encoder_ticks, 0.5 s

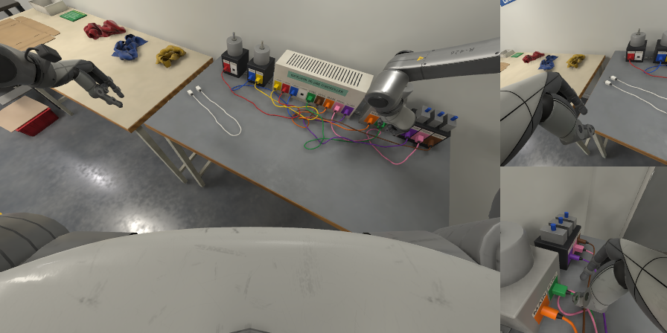R joints 91 74 -117 98 -113 84 -2, 553 -522 902, 38 -24 -90, -54 -84 0, 13, tips 15 30 134, 17 71 135, 7 47 80, -11 43 71. L joints 114 107 -123 116 -94 35 -125, 528 390 1050, 9 -33 -94, -97 -26 0, 11, tips 15 -31 135, 17 -70 136, 7 -47 81, -11 -43 72. Torso joints 710. Base. Head 0 62. Camera 119 0 1390, 47 0 -88, 0 -100 0
3082,2894,719,3162,768,3002,2028,13,15,30,134,17,71,135,7,47,80,-11,43,71,3345,3268,650,3372,975,2447,625,11,15,-31,135,17,-70,136,7,-47,81,-11,-43,72,710,0,0,2048,2047,2753

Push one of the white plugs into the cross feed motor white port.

3093,2905,720,3187,771,3018,2034,13,15,29,134,17,71,136,7,47,79,-11,43,71,3344,3267,650,3371,974,2447,625,11,15,-31,135,16,-70,136,7,-47,80,-11,-43,72,710,0,0,2048,2047,2752
